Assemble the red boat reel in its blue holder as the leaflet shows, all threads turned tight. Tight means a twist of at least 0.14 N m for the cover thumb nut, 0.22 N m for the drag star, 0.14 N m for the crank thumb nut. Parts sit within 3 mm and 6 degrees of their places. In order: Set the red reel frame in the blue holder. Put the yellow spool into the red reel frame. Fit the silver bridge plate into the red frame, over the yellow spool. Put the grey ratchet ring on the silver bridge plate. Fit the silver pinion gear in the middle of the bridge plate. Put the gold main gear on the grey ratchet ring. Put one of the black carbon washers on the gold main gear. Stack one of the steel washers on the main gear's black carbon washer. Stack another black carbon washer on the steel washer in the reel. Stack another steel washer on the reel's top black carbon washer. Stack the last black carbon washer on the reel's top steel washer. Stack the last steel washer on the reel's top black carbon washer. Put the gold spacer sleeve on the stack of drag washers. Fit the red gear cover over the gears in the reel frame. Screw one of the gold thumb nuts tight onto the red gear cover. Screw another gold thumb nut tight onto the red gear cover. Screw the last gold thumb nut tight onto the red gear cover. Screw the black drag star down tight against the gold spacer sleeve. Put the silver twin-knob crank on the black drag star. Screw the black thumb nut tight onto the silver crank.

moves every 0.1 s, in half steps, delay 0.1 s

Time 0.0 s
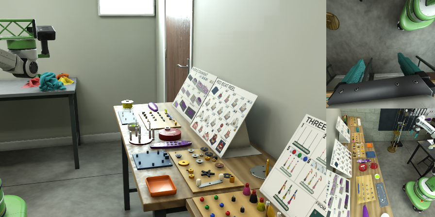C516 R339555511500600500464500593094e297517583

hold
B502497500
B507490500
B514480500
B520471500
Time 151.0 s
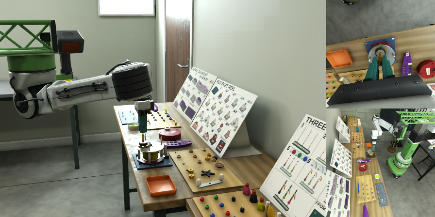C516 R479602546500600500477500597014e479535460

R500510500
R500510500
R500510500
R500510500
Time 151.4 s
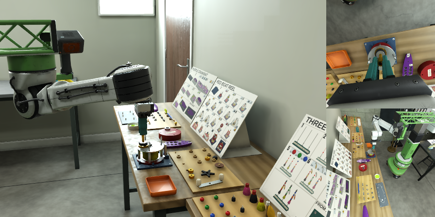C516 R479604546500600500477500597014e480536460

R500510500
R500512500e501502501
R500512500e501502501
R500510500e501504501
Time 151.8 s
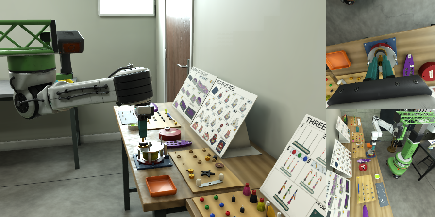C516 R479607546500600500477500597014e480537460

R500510500e501508501
R500510500e501508501
R500512500e501508499
R499512499e501508501
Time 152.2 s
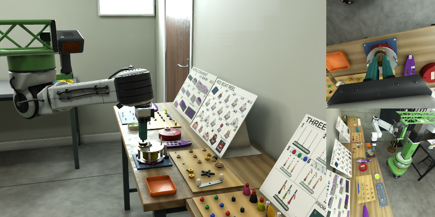C516 R479610546500600500477500597014e480539461

R499510499e501508501
R500506500e500500500
R500504500
hold
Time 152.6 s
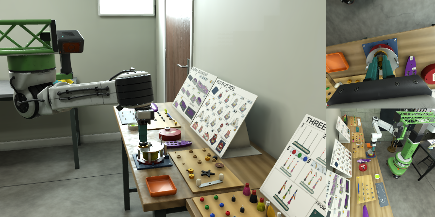C516 R479612546500600500477500597014e481540461

hold
R500498500500500500525
hold
hold
hold
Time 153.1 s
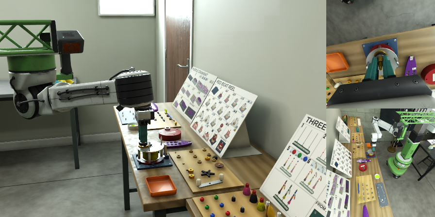C516 R479612546500600500477500597026e481539461

hold
hold
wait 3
R500498500
R500494500
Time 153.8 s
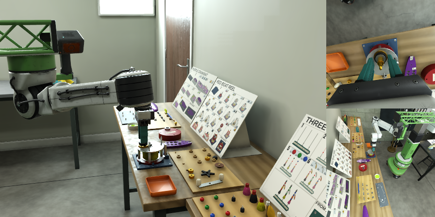C516 R479612546500600500477500597039e481539461

R500472500
R500448500
R500432506
R505432518500504500500
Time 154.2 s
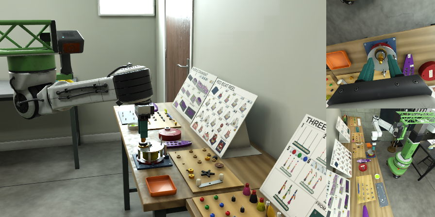C516 R479604546500600500477500597039e480536460

R516450550500512500500
R528474582500520500500
R535498607499526501500e532494608
R539514614500528500500e528500615
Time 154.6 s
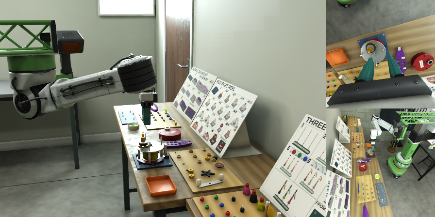C516 R484596561500600500490500599039e483531476

R539524617500528500500
R538530616501528499500
R538534616501528499500
R539538614501528499500
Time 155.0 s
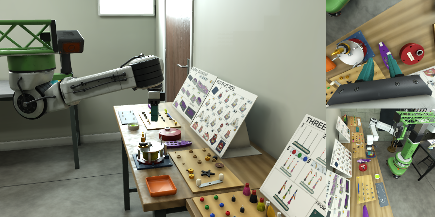C516 R491601582499600500507500600039e487533494

R539542614501528499500e494532616
R539546612501528499500
R536550609501526499500
R534552602501526499500
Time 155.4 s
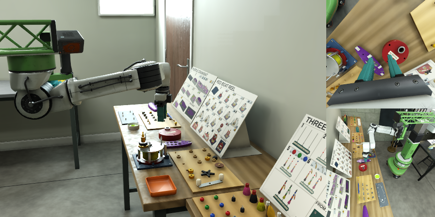C516 R500611608499600500529501596039e485543524

R528548582500520497500
R521540557500514497500
R514528532501508499500
R508518515
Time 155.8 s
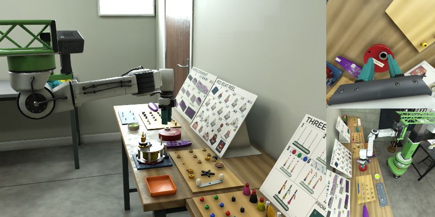C516 R504618621499600499539501592039e480550539

R502510504
R500504500501500499500
R501500499
hold
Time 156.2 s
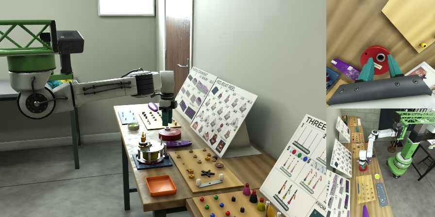C516 R505620622500600500540500592039e479552541

hold
R501516499
R501532499e500514506
R501536499e499514504
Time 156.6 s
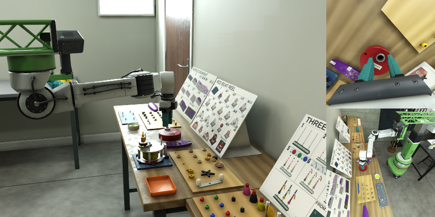C516 R505623622500600500540500592039e479553540

R500524500
R500514500
hold
R500500500
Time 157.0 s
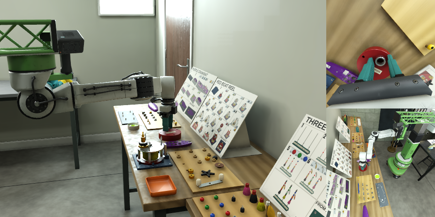C516 R505627622500600500540500592039e479555541

hold
hold
R500498500500500500460
hold
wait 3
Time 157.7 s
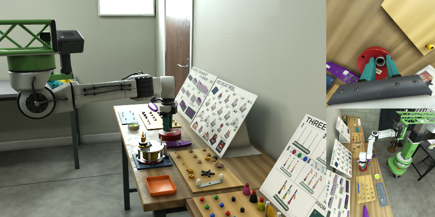C516 R505627622500600500540500592027e478555541

hold
R499486499
R499460499
R500428497
